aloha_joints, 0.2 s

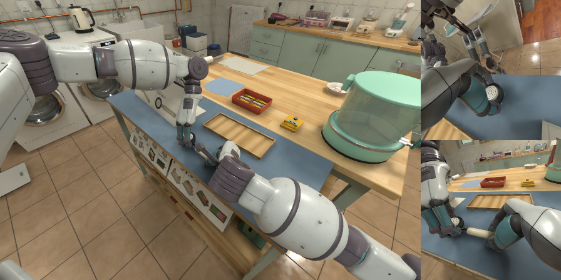R joints 79 21 -74 123 7 -85 116, 609 194 22, 19 61 -77, 95 -30 0, 7, tips 22 37 153, 24 74 155, 9 56 78. L joints 126 52 -108 89 123 -97 -127, 656 321 42, 0 0 -100, 95 32 0, 58, tips 25 -19 153, 33 -98 155, 8 -96 154. Torso joints 361. Base. Head 24 44. Camera 232 33 514, 65 29 -70, 40 -91 0
[2.201, 0.899, -1.881, 1.556, 2.140, -1.698, -2.210, 0.48, 0.025, -0.019, 0.153, 0.033, -0.098, 0.155, 0.008, -0.096, 0.154, 1.374, 0.359, -1.291, 2.149, 0.118, -1.485, 2.018, 0.06, 0.022, 0.037, 0.153, 0.024, 0.074, 0.155, 0.009, 0.056, 0.078, 0.361, 0.000, 0.000, 0.000, 0.417, 0.775]

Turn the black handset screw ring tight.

[2.208, 0.863, -1.890, 1.571, 2.063, -1.780, -2.383, 0.36, 0.019, -0.040, 0.150, 0.032, -0.087, 0.153, 0.009, -0.088, 0.152, 1.376, 0.358, -1.290, 2.148, 0.120, -1.484, 2.015, 0.00, 0.021, 0.052, 0.149, 0.026, 0.061, 0.150, 0.009, 0.056, 0.078, 0.360, 0.000, 0.000, 0.000, 0.416, 0.775]
